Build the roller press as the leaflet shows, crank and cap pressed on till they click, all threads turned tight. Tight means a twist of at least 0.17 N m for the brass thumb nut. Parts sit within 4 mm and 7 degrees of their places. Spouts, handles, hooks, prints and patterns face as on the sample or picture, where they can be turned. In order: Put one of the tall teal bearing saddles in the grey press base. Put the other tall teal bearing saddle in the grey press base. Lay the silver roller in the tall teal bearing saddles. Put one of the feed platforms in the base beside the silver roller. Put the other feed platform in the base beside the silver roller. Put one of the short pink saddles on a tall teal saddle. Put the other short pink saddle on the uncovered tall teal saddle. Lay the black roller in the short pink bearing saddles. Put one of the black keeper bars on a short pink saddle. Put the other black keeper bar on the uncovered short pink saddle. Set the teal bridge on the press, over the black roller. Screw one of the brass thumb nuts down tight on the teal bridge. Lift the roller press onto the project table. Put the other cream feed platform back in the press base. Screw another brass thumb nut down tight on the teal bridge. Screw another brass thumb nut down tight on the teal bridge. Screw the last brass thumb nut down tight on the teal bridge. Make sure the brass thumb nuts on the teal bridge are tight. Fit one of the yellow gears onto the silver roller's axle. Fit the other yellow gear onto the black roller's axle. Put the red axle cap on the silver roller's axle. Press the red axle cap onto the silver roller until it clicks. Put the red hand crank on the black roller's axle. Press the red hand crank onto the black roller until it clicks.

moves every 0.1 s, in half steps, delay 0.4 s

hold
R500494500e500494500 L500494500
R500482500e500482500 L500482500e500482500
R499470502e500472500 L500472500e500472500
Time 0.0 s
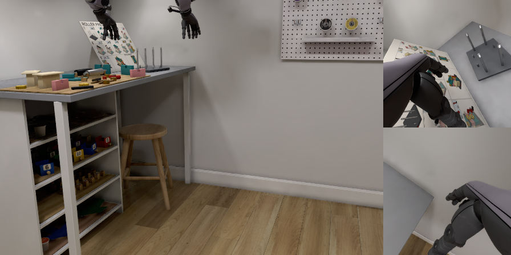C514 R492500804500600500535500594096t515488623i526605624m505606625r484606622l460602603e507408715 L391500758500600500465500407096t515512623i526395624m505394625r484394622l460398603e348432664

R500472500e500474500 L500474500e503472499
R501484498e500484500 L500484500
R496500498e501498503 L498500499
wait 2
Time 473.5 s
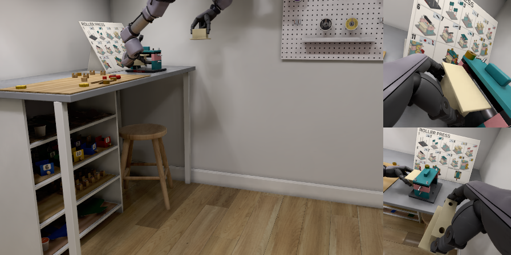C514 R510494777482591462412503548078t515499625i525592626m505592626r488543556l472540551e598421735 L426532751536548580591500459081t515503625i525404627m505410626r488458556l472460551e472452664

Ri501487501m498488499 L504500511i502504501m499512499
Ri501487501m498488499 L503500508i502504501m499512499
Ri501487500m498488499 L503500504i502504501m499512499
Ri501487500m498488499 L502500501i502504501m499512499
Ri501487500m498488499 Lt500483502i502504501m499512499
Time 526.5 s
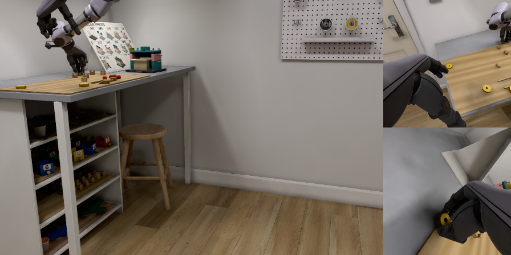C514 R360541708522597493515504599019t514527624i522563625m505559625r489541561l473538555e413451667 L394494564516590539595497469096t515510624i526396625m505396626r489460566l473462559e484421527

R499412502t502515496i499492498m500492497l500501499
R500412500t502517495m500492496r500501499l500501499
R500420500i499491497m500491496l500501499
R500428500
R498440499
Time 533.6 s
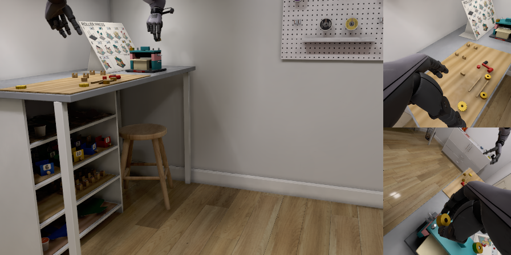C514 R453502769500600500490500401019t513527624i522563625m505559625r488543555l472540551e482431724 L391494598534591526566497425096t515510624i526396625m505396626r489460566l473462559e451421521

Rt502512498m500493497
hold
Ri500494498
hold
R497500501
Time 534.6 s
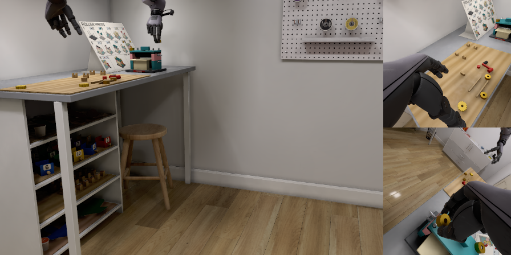C514 R453504769500600500490500401019t514526625i522562625m505559625r488543555l472540551e480431724 L392494598534590526566497425096t515510624i526396625m505396626r489460566l473462559e451421521

R501506498
R501508498
R501510498
R500510500
R500510500
R502512501501500503500
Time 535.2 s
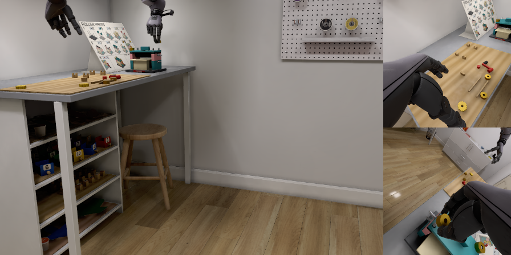C514 R453505769500600500490500401019t514526625i522562625m505559625r488543555l472540551e479431724 L392494598534590526566497425096t515510624i526396625m505396626r489460566l473462559e451421521

R501512498
R501510498500500500500
R500510500
R499512502
R500512500
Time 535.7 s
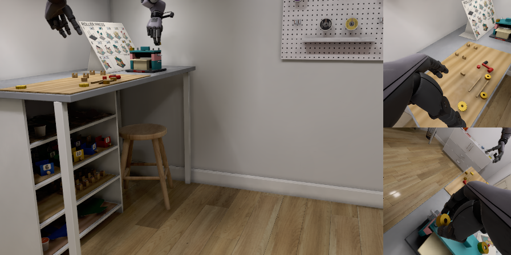C514 R453508769500600500490500400019t514526625i522562625m505559625r488543555l472540551e478431724 L391494598534591526566497425096t515510624i526396625m505396626r489460566l473462559e451421521

R500510500
R500508500
hold
R502502501
hold
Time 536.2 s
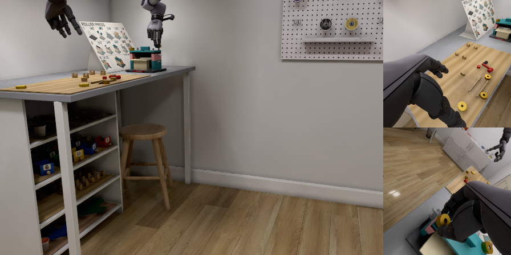C514 R453511769499600500490500401019t514526625i522562625m505559625r488543555l472540551e475431724 L391494598534591526566497425096t515510624i526396625m505396626r489460566l473462559e451421521

Rt501513497
hold
hold
hold
R501500503501548498500
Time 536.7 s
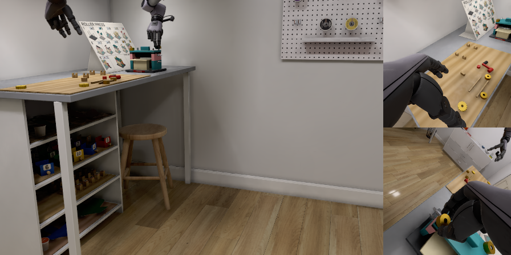C514 R453512768499600500490500401019t514526625i522562625m505559625r488543555l472540551e473430725 L391494598534591526566497425096t515510624i526396625m505396626r489460566l473462559e451421521

R503500504501598498500
R505498503500618500500t501514496
R504498502499618502500t501515496i500492498
R503498499501622503500t501516495m500491496
R501500498501618503500t501516496i499491498
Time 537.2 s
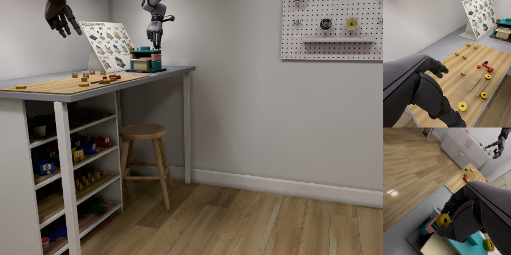C514 R453512769500600501477501403019t514526625i522563625m505559625r488543555l472540551e477431724 L391494598534591526566497425096t515510624i526396625m505396626r489460566l473462559e451421521

R502500496501610503500i499490497
R502500496501594503500t502516496
R502500496501588503500
R500500496501586503500
R499500497501584503500
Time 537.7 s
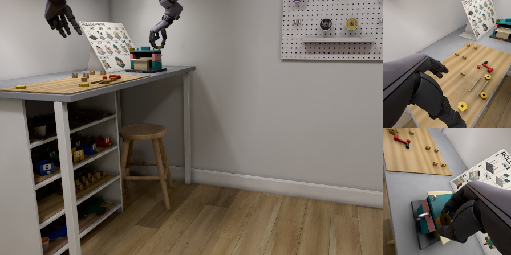C514 R453512769502600501403502475019t513528624i522563625m505560626r488543555l472540551e513428716 L392494598534590526566496425096t515510624i526396625m505396626r489460566l473462559e451421521

R499500497501584503500
R497500496502586501500
R497502496503592499500
R497502496503602499500
R497500496502614501500
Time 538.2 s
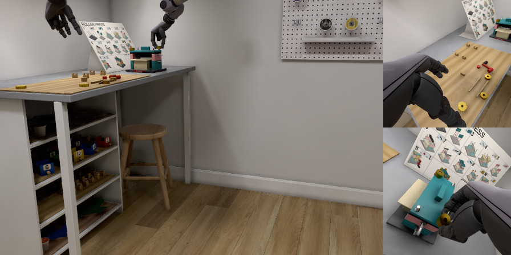C514 R453512769501600499416501554019t512528625i522563625m505560625r488543555l472540551e523431702 L392494598534590526566496425096t515510624i526396625m505396626r489460566l473462559e451421521

R497500496502620501500t504516496
R496500498503620499500
R496500500501618498500
R496500500500620500500
R496498500500622500500
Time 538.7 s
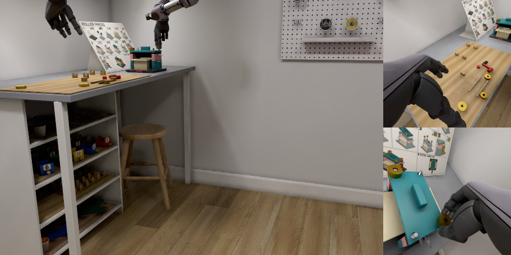C514 R454512769500600499488501599019t512527625i522563625m505560625r488543555l472540551e512443687 L392494598534591526566496425096t515510624i526396625m505396626r489460566l473462559e451421521

R496498500501620498500t502514497i499492498m500492497
R495498502499620497500t501506499i500497499m500497499
R495496502498614499500t500499500i500500499m500500499
R495496502500580500500i500501500m500500499
R496496503501534498500t501499500m500500499
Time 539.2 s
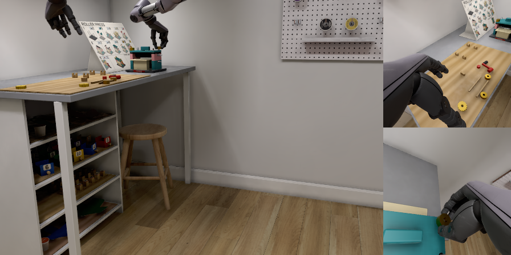C514 R454512769499600500583501556019t514527625i522563625m505559625r488543555l472540551e484449691 L392494598534591526566497425096t515510624i526396625m505396626r489460566l473462559e451421521

Rt500499500i500501500m500499499
R497498501498500499500t500497500i500502500m500500499
Rt500495500i501506500m500505500r500499502l500499502
R498500499t501493500i501508500m500511499r500499505l500499504
Rt501496500m500511499r500499505l501498505
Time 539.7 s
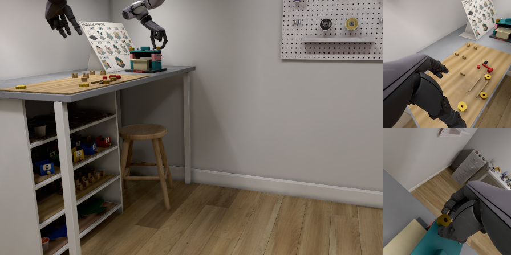C514 R454512769500600501598500480023t513526625i522565626m505563626r488543555l472540551e468443705 L392494598534590526566497425096t515510624i526396625m505396626r489460566l473462559e451421521

Rt501499500i500503500m500506500r500499505l500499505
R500500500500496500500m500501501r500499505l500499504
R498496499499460502500r500499505l500500503
R496492498499418502500m500499500
R499494497500396500500
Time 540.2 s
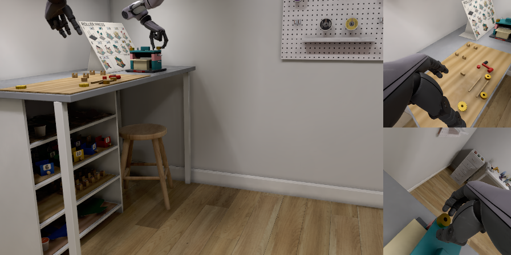C514 R453512769501600500598499480038t514519625i523573626m505573625r488542560l473538555e467443706 L392494598534590526566497425096t515510624i526396625m505396626r489460566l473462559e451421521

R500498500500392500500
R500500500502392501500
R501500498501390503500
R501500498501390503500
R502500501502392501500
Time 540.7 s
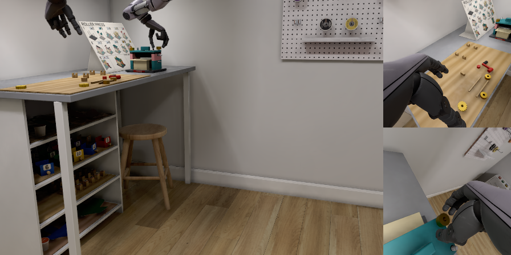C514 R453511769500600499596500529039t515520625i523574626m505574625r489540566l473538559e476448696 L392494598534591526566496425096t515510624i526396625m505396626r489460566l473462559e451421521

R500498500502390501500
R500498500501392503500
R500500500498392504500
R500500500498394504500
R501498503501400503500
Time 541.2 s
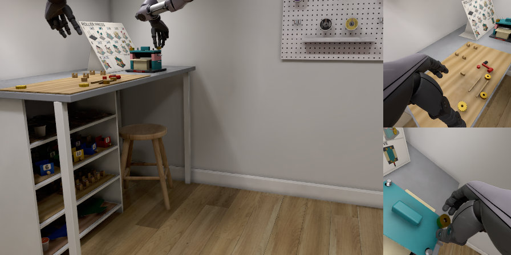C514 R453511769501600499527501596039t515520625i523574626m505574625r489540566l473538559e501448686 L391494598534590526566496425096t515510624i526396625m505396626r489460566l473462559e451421521

R501498503501410503500
R502498501499414502500
R501498503499418502500
R501498503499418502500
R499498502497416501500
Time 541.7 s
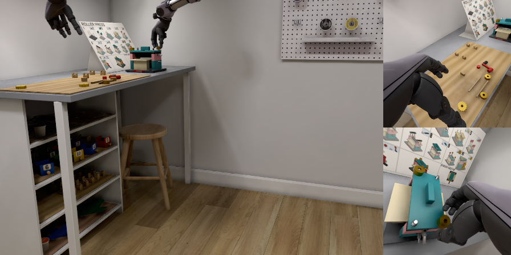C514 R453511769501600500436501577039t515520625i523574626m505574625r489540566l473538559e522436695 L392494598534590526566497425096t515510624i526396625m505396626r489460566l473462559e451421521

R499498502497408501500
R496496503497398501500
R497496501497394501500
R496498498497392501500
R498498499497394501500
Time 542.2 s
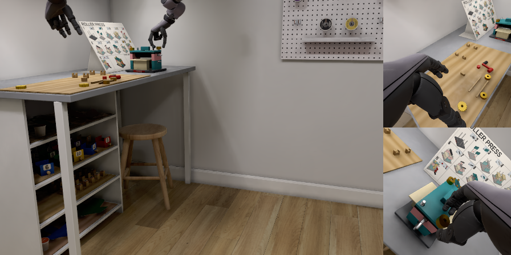C514 R453511769501600500401501511039t515520625i523574626m505574625r489540566l473538559e522426711 L392494598534590526566497425096t515510624i526396625m505396626r489460566l473462559e451421521

R498502499498392499500t500505500i500496500m500497500
R498506499499392497500t500507500i499494500m500495500
R496506496496408498500i499494500m500495500
R496502498496452498500t500506500i499494500m500495500
R501500498t500506500i499494500m500495500
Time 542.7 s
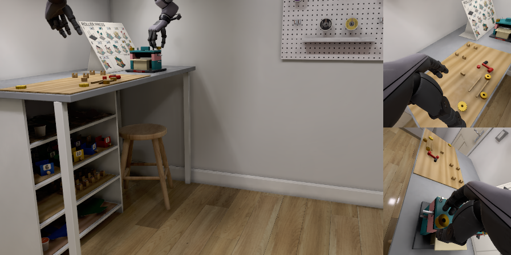C514 R453511769499600501435500424039t515520625i523574626m505574625r489540566l473538559e495431722 L392494598534591526566497425096t515510624i526396625m505396626r489460566l473462559e451421521

Rt500500499i499494500m500495500
Ri500499499m500495500
R500500500m500495500
Rm500495500
Rm500494500
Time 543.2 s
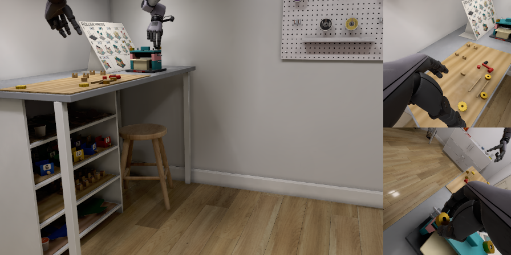C514 R453512769499600499491499400023t514528625i522566626m505566625r489540566l473538559e472430725 L391494598534591526566497425096t515510624i526396625m505396626r489460566l473462559e451421521

R500500500501520498500t501505500i500498500m500498499
R503500504503562499500t501510498i500495499m500496497r500500497l500500498
R505500503503596499500t501515496i499493498m500496496
R506500501502608501500t502515496i499492498m500495497r500500497l500500497
R504500500499610502500m500494498r500500497
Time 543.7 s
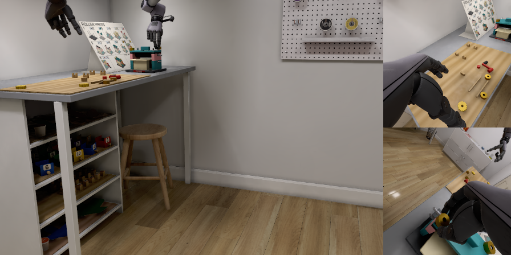C514 R453512769500600499490499400022t514526624i522565625m505560626r489540566l473538559e471430725 L392494598534590526566497425096t515510624i526396625m505396626r489460566l473462559e451421521

R504500497499608502500t504513497m500494498l500500498
R504500497501606503500r500500497l500500498
R503500495501606503500r500501497l500500498
R502500496501598503500
R500500496501592503500t503513496m500495498r500501497l500501498
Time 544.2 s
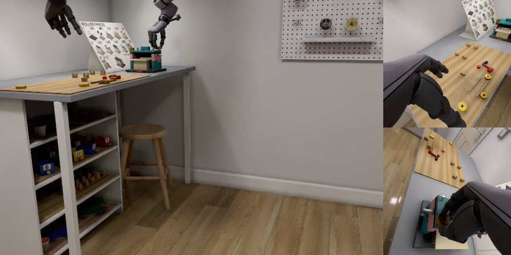C514 R453512769501600501422502438017t513529624i522564625m505559625r489540562l473538556e499431720 L391494598534590526566496425096t515510624i526396625m505396626r489460566l473462559e451421521

R498500495501584503500
R497500496501582503500
R495500497503582504500r500501499l500501498
R495500497504586502500
R495498497502594501500
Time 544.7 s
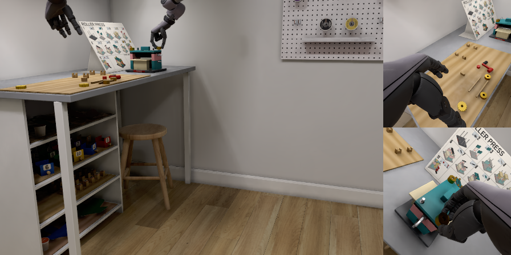C514 R454512770502600500403502524017t514529624i522564625m505558625r488541558l473538553e522428709 L392494598534590526566496425096t515510624i526396625m505396626r489460566l473462559e451421521

R494500499502606501500
R494500499504608502500
R495498502504612500500
R495498502503610499500
R495498502500610500500t504515496m500497499l500501500
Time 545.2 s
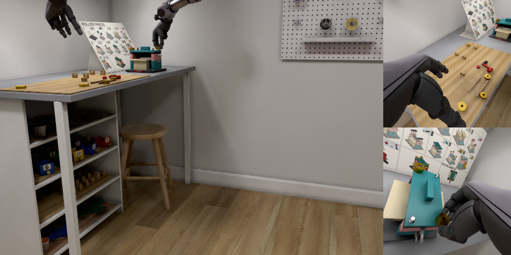C514 R454512769501600499449501586017t514528624i522564625m505558625r488543556l472540551e519438692 L392494598534591526566496425096t515510624i526396625m505396626r489460566l473462559e451421521

R496498503500610500500
R496498504501610498500
R496498504501612498500
R496498503501610498500t503512497i500494498m500498499
R499498502499610497500t501504499i500497499m500499499
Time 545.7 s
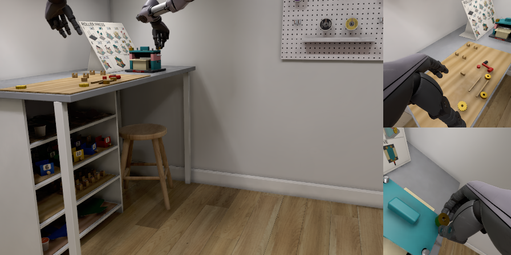C514 R454512768499600500545501589017t514528624i522563625m505558625r488543556l472540551e497449686 L392494598534591526566496425096t515510624i526396625m505396626r489460566l473462559e451421521

R499498502498606499500t500499500i500499500m500500499
R501496503499570497500t500499500i500501500m500501500
R501496503499530497500
Rt501500500i500501500m500501500
Rt501498500i500503500m500503500
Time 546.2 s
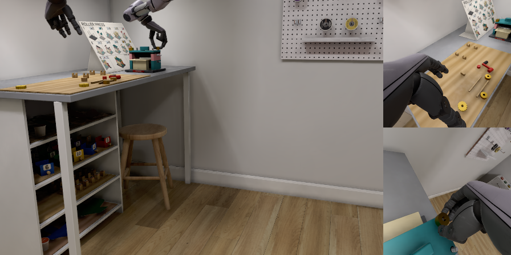C514 R453512769500600501599500511018t514528624i522564625m505558625r488543556l472540551e472447699 L391494598534591526566497425096t515510624i526396625m505396626r489460566l473462559e451421521

Rt501494500i501506500m500509500r500499502l500499502
Rt501492500i501508500m500513500r500499505l500499504
Rt501495500r500499505l500499504
Rt501499500r500499506l500499505
R500498500501480503500t500502500r500499505l500499504
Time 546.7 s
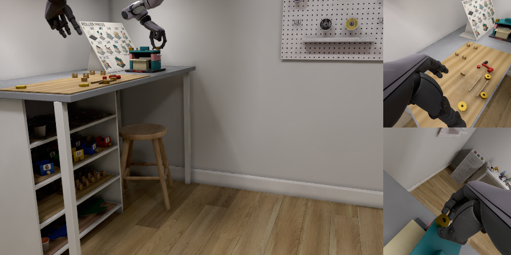C514 R453512769501600500598499479024t514524624i522566625m505561625r488543556l472540551e466443706 L392494598534590526566497425096t515510624i526396625m505396626r489460566l473462559e451421521

R497496501501438503500t500502500r500499504l500499504
R498496499500404500500l500499502
R498496499500392500500
R500498500500392500500
R502500501502390501500
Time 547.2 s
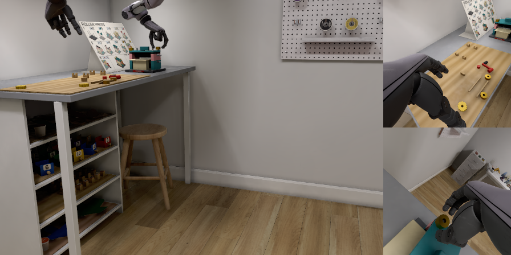C514 R453512769500600500599500485040t515519624i523573625m505574625r489541564l473539557e468444705 L391494598534590526566497425096t515510624i526396625m505396626r489460566l473462559e451421521

R500500500502390501500
R500500500502392501500
R500500500502392501500
R501500498502388501500
R500500500499390502500
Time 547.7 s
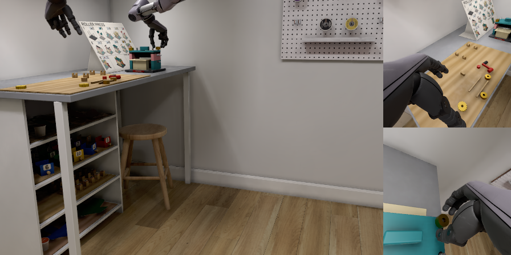C514 R453511769500600499570501571038t515520624i523573625m505574625r489540566l473538559e487450689 L391494598534590526566496425096t515510624i526396625m505396626r489460566l473462559e451421521

R500498500499392502500
R500498500501398503500
R500498500500406504500
R501498503499414502500
R501498503499418502500
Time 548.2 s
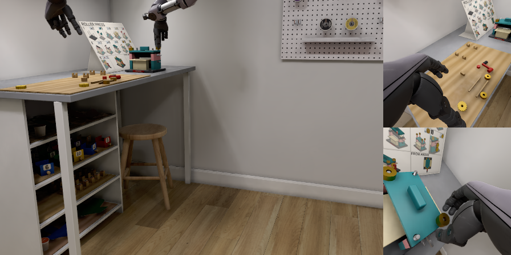C514 R453511769501600500477501597038t515520624i523573625m505574625r489540566l473538559e513443688 L392494598534590526566496425096t515510624i526396625m505396626r489460566l473462559e451421521

R499500502499420502500
R499498502498420499500
R499498502498412499500
R499496502497402501500
R497496501497398501500
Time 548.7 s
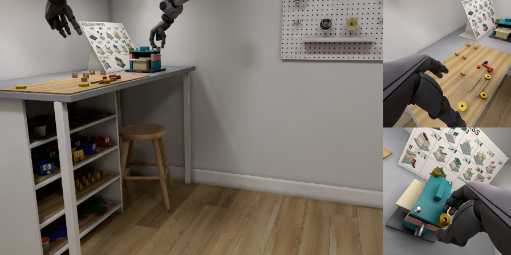C514 R453511769500600501412500547038t515520624i523573625m505574625r489540566l473538559e524430703 L392494598534590526566497425096t515510624i526396625m505396626r489460566l473462559e451421521

R497498501497394501500
R498498499497392501500
R498498499498390499500t500501500i500499500
R498504499499390497500t500504500i500496500m500496500
R496508498499394497500t500505500i500495500
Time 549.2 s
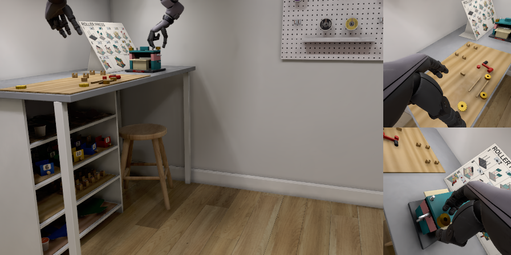C514 R453511769501600501406501466038t515520624i523573625m505574625r489540566l473538559e511428717 L392494598534591526566497425096t515510624i526396625m505396626r489460566l473462559e451421521

R495504497496428498500i500495500m500496500
R497500496497470496500t500504500i500495500m500496500
Rt500504500i500495500m500496500
Ri500495500m500496500
Rt500499500i500495500m500496500
